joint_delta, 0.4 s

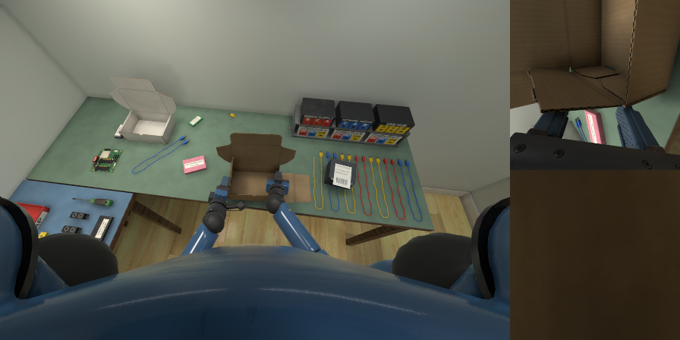R joints -29 -9 87 -54 -42 67, 510 -113 50, 83 -16 -54, 16 99 -4, 7. L joints -23 -26 106 -39 -29 125, 439 134 91, 86 -4 -51, -49 22 -84, 60. Torso joints 774. Base. Head 0 62. Camera 93 0 881, 47 0 -88, 0 -100 0

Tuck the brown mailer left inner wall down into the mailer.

R501503486484506511493 L497542469565462241500 B500500500
